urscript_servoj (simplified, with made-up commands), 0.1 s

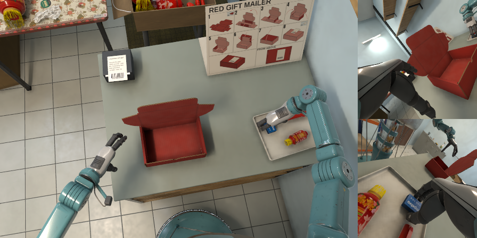R joints 53 39 -36 45 88 -92 -106, 496 -368 821, 0 0 -100, -13 99 0, 43, tips 15 17 125, 21 75 126, 4 75 126. L joints 12 60 -22 123 51 -33 16, 466 222 937, 28 -32 -91, -81 42 -40, 96, tips 15 12 123, 22 -106 124, 4 -106 125. Torso joints 324. Base. Camera 235 53 1952, 30 -6 -95, -18 -98 0
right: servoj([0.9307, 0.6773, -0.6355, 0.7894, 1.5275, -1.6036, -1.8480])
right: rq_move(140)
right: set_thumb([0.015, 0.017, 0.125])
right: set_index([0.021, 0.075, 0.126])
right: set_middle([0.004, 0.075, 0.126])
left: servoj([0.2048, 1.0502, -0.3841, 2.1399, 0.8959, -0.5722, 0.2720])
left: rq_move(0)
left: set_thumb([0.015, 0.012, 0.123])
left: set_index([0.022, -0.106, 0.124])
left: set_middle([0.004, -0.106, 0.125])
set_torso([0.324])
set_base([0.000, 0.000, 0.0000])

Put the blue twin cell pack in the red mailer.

right: rq_move(213)
right: set_thumb([0.015, 0.028, 0.125])
right: set_index([0.021, 0.061, 0.126])
right: set_middle([0.004, 0.062, 0.126])
left: set_index([0.022, -0.107, 0.124])
left: set_middle([0.005, -0.106, 0.126])
set_base([0.000, 0.000, 0.0001])
